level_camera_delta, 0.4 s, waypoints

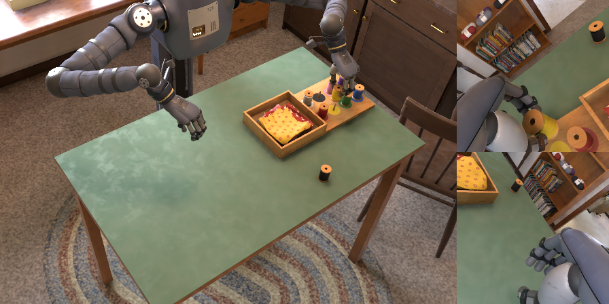R -64 1138 1079, 8 100 -3, 94 -9 -34, 29, tips 15 25 124, 21 69 125, 4 69 125, -13 70 121, -27 72 110. L 427 1160 1312, 0 100 0, -58 0 81, 26, tips 15 -26 124, 23 -68 126, 6 -67 125, -11 -43 56, -22 -42 51. Base. Camera 1310, 3 75 66, 100 -4 0

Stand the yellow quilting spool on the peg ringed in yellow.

R500500500500499500499t500500500i500501499l500500500 L516536534501490500486t501490497i499507498m500504499r500500500l501501500 B500500500
